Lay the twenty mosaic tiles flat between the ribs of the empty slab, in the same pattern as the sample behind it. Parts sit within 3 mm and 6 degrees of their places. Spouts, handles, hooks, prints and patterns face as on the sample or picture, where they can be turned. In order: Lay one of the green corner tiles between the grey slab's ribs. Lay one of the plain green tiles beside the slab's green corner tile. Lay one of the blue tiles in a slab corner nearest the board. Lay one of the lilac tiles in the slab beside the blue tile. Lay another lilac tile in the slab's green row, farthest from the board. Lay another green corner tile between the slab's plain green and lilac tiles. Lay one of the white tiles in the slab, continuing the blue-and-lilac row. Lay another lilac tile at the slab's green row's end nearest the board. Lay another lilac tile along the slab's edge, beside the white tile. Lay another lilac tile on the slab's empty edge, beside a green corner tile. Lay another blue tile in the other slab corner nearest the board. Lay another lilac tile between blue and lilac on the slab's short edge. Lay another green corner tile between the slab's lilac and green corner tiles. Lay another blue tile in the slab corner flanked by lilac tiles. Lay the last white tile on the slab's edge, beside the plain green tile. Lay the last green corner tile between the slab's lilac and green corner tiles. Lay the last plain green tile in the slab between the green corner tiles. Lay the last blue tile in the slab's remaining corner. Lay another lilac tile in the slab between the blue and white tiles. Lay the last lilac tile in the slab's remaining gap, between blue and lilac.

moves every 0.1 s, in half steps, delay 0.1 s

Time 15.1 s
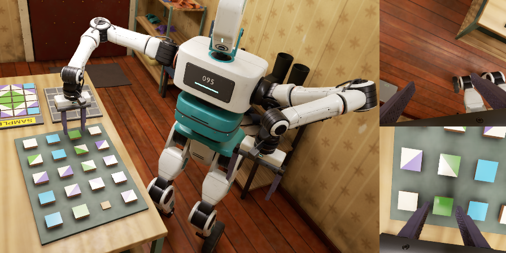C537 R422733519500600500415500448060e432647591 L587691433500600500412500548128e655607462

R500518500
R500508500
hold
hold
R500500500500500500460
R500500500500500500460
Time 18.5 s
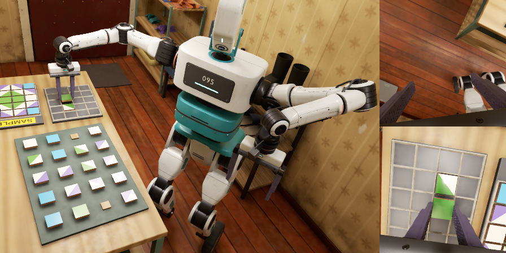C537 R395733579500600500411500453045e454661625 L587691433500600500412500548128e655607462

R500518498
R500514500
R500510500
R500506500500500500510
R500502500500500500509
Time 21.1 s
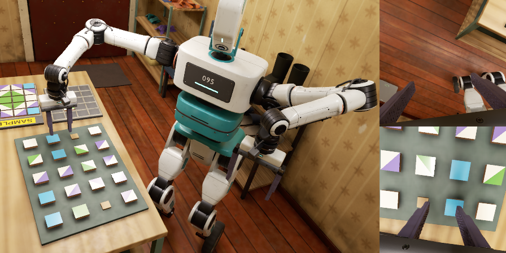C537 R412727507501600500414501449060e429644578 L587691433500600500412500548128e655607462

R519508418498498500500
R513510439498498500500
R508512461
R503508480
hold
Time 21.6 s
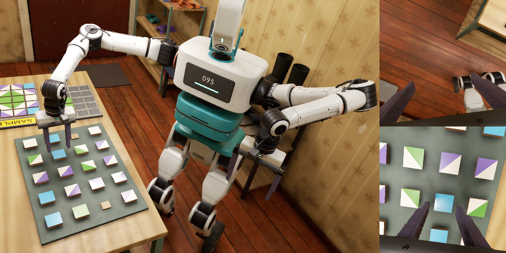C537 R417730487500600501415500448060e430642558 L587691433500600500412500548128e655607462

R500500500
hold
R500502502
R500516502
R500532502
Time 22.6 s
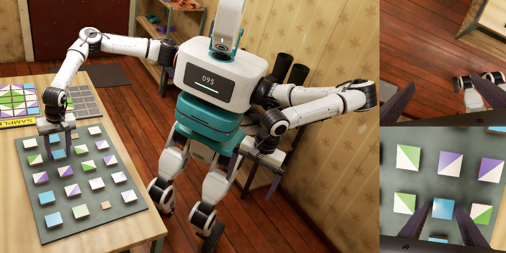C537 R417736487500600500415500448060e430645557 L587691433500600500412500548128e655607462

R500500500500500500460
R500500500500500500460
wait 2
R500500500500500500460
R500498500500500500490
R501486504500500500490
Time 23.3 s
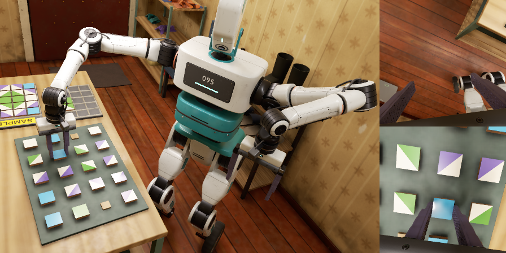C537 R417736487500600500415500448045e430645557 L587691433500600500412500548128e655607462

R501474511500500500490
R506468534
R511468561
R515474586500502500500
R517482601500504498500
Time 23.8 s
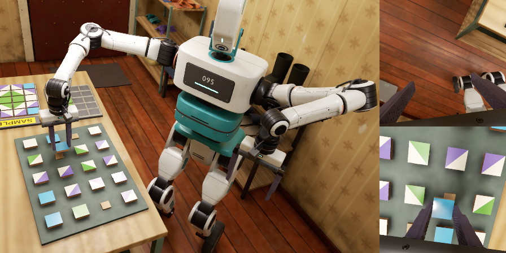C537 R418730494499600500415499448045e429643566 L587691433500600500412500548128e655607462

R520490608
R520496608502502499500
R520500608502504500500
R520500608
R519500610500502498500
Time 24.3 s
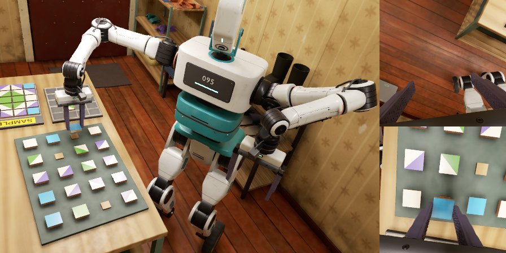C537 R423727523499600499413499451045e434649597 L587691433500600500412500548128e655607462

R519502610e566550604
R519504610502504499500e575556593
R520508606
R518512598
R516516583502502500500
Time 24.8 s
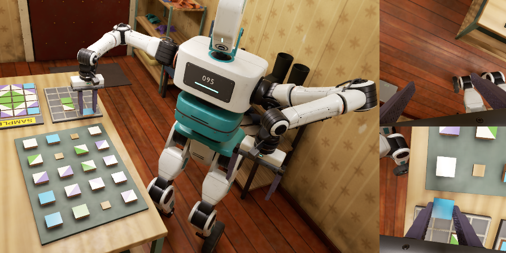C537 R429728553500600499412499453045e453662625 L587691433500600500412500548128e655607462

R510520558e551514534
R506522534e530510518
R502514515
R501504504
hold
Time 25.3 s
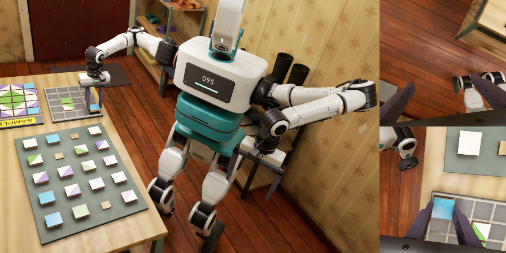C537 R431733567500600500411500454045e466665634 L587691433500600500412500548128e655608462

R498500500
R498502500
R500510500
R500518502500502500500
R498518501
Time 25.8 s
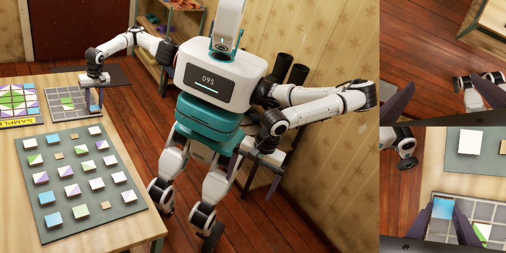C537 R431734567500600500411500454045e466665634 L587691433500600500412500548128e655607462

R498514500
R500510500
R500508500500500500510
R500504500500500500509
hold
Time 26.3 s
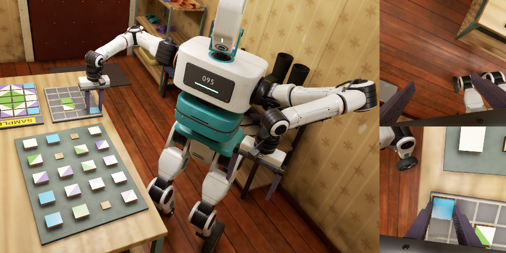C537 R431737568500600500411500454045e466665634 L587691433500600500412500548128e655607462

hold
hold
hold
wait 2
R501486496
R502472490500500500506e493502494
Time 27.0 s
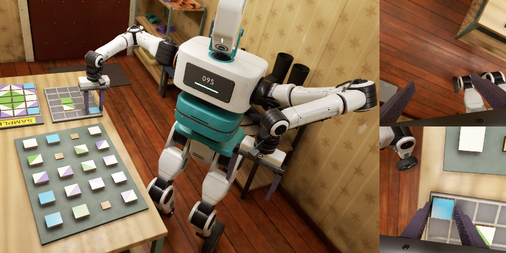C537 R431738568500600500411500454054e466665634 L587691433500600500412500548128e655607462

R505466470e477502484
R508464446e456496470
R513470423500498500500e436484453
R520478406e422474435
R526486399500498498500
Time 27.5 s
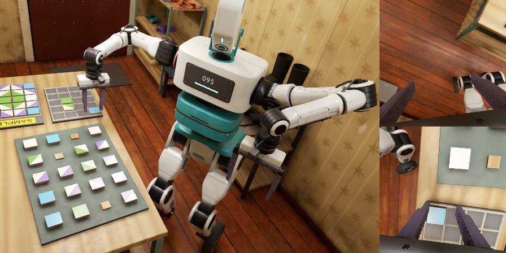C537 R433728553499600500411499454060e452661624 L587691433500600500412500548128e655607462

R528494400
R530498400498498500500
R534500399
R538500400498498500500
R539500403
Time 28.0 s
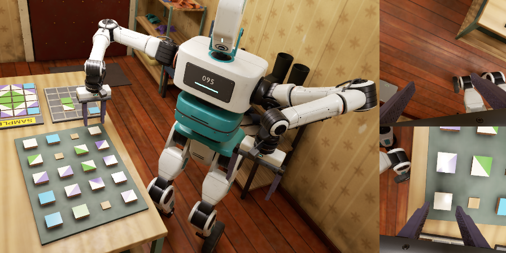C537 R441727528500600501412500453060e436651603 L587691433500600500412500548128e655607462

R543500404498498500500
R545500404498496500500e484460386
R549500405e494464385
R552498408
R556498411498498500500
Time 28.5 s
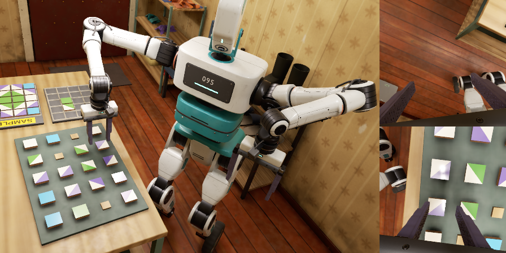C537 R453727502500600501413500451060e430640570 L587691433500600500412500548128e655608463

R558500411
R561502414498498500500
R562502417
R560506427498498500500
R553508439
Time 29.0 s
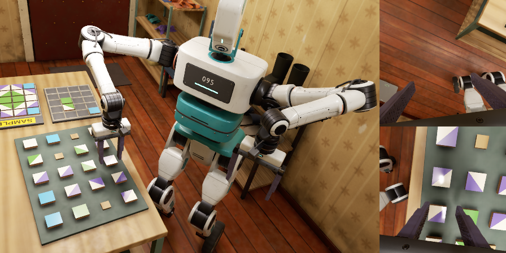C537 R469727478500600501414500449060e435638541 L587691433500600500412500548128e655608463

R538510456498498500500e528500447
R525512473
R512508486
hold
R500500500
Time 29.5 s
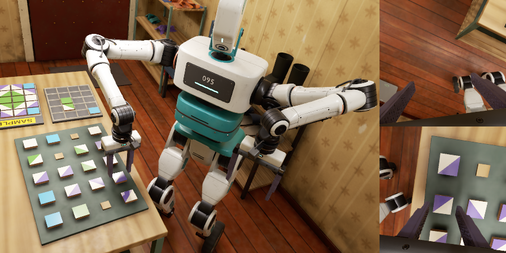C537 R479730467500600500414500448060e442638528 L587691433500600500412500548128e655607462

hold
R500502500
R500516500
R500532502
R500530502
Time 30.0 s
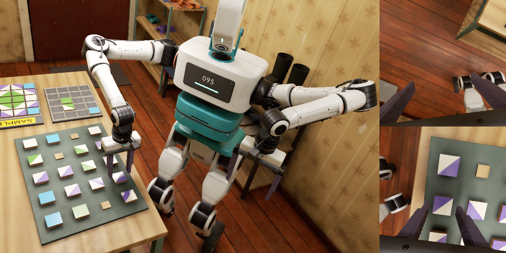C537 R479731467500600500414500448060e442639528 L587691433500600500412500548128e655607462

R498518500
R500508500
R500504500
R500500500500498500500
R500500500500498500460
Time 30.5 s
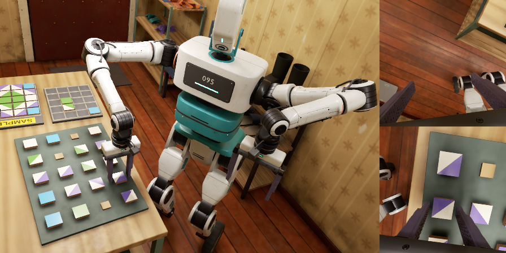C537 R479736467500600500414500448060e442642527 L587691433500600500412500548128e655607462

R500500500500500500460
R500500500500500500460
R500500500500500500460
R500500500500500500490
R500500500500500500490
R498498500500500500490
R497486503
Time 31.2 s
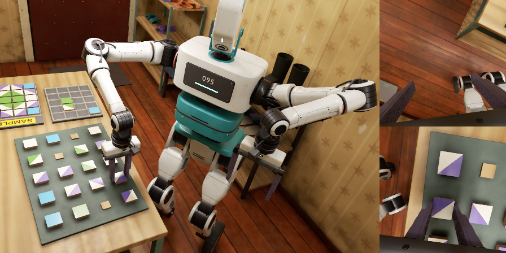C537 R479736467500600500415500448045e442642527 L587691433500600500412500548128e655607462

R492474508
R478468523
R461468542500502500500
R443474560
R436482574
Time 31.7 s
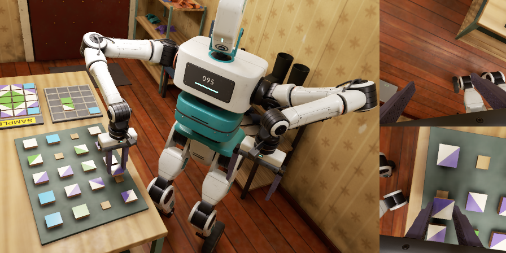C537 R474730472500600499414500448045e438639535 L587691433500600500412500548128e655607462

R434490582502502500500e469496595
R435496587e477498597
R438498588
R440500588502502500500
R442502590
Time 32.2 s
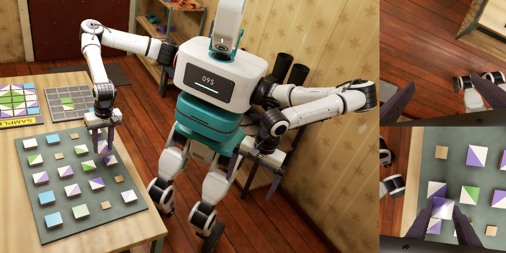C537 R456727495500600499414500449045e430639563 L587691433500600500412500548128e655608462

R445500593502502500500
R449500594
R453500595502502500500
R456500598
R458500599502502500500
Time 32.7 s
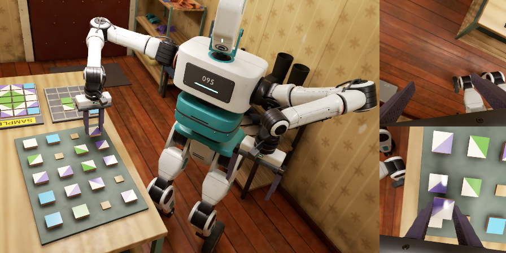C537 R441727520500600499413500451045e433648595 L587691433500600500412500548128e655608462

R462500600
R464500600502502500500e565550593
R468500603e572550582
R469502604502502500500e574540573
R471504604e575532562
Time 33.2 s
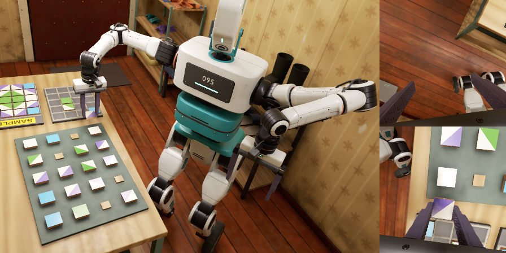C537 R431727548500600499412500452045e450661622 L587691433500600500412500548128e655607462

R476506601502502500500e575526554
R483512593e569518544
R488516579502502500500e558510533
R490520557
R494520533
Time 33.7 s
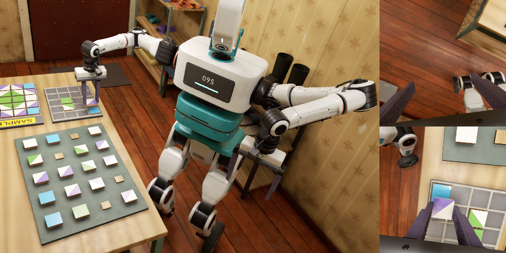C537 R426730574500600499412500453045e470668635 L587691433500600500412500548128e655607462

R498514514
R499504504
R500500500
hold
hold
R500510500
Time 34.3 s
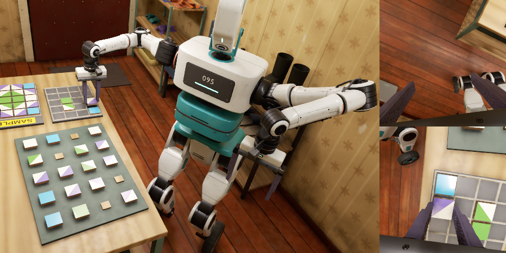C537 R425733579500600500411500454045e473668637 L587691433500600500412500548128e655607462

R500518500
R500518500500502500500
R502514500
R500510500
R500508500500500500510e504508501
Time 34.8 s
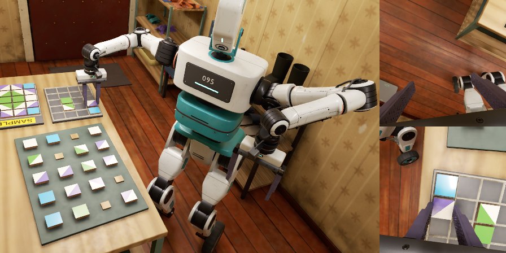C537 R425736579500600500411500454045e473668637 L587691433500600500412500548128e655607462

R500504500500500500509
hold
hold
hold
hold
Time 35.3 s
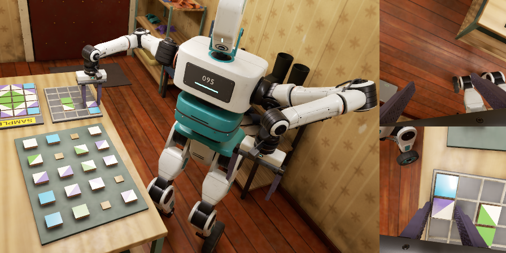C537 R425737579500600500411500454054e473669637 L587691433500600500412500548128e655607462

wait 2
R500486498
R500474492500500500506
R504466470500498500500
R508464446e460496479
R509470424500498500500e442494467
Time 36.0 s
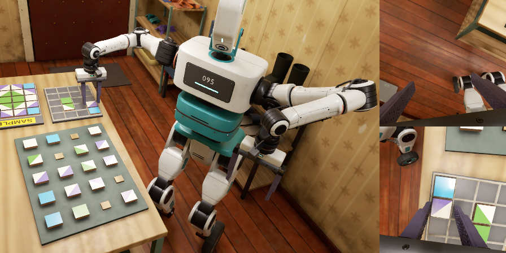C537 R425733576500600500411500454054e471667636 L587691433500600500412500548128e655607462

R515476407e429484455
R521486400500498500500e425476448
R528494400498496500500e427470440
R531498401498496500500e430464435
R535500402e432458427
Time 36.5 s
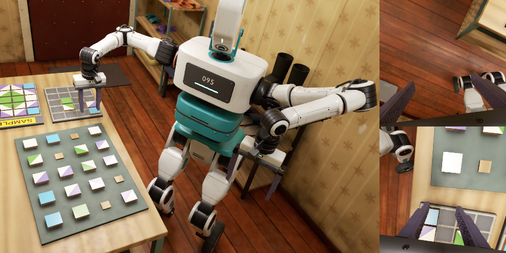C537 R430727551500600500412500452060e452662623 L587691433500600500412500548128e655608462

R541500403498498500500e436454418
R547500407498496500500
R550502410
R553504412498498500500
R551506422499496498500
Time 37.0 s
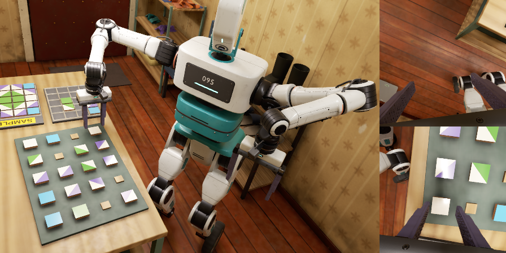C537 R442727525499600500414500450060e435649599 L587691433500600500412500548128e655607462

R546508433e482464417
R535510453498498500500e490476433
R522510471
R512510486
R503504495
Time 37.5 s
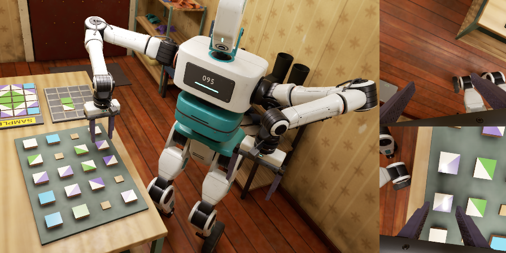C537 R453730510500600501415500448060e430642578 L587691433500600500412500548128e654607462

hold
hold
R500516502
R500530502
R498530500e499516498
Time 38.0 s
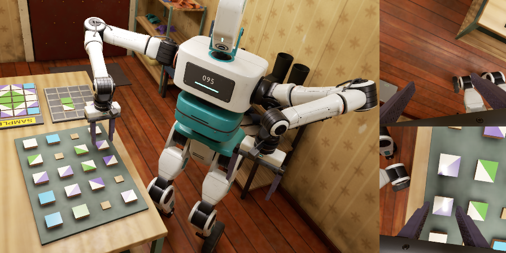C537 R453733509500600500415500448060e430642577 L587691433500600500412500548128e655607462

R498518500e499514498
R500508500e500508500 Le500498500
hold
hold
R500498500500500500460
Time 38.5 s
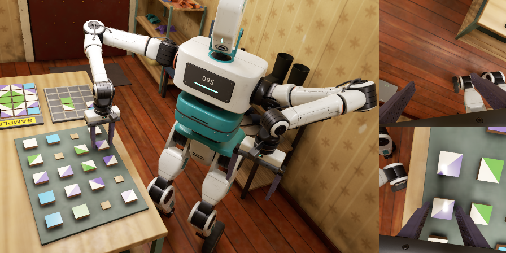C537 R453736509500600500415500448060e429645576 L587691433500600500412500548128e655608462

R500500502500500500460
R500500500500500500460
hold
R500500500500500500460
R500500500500500500490
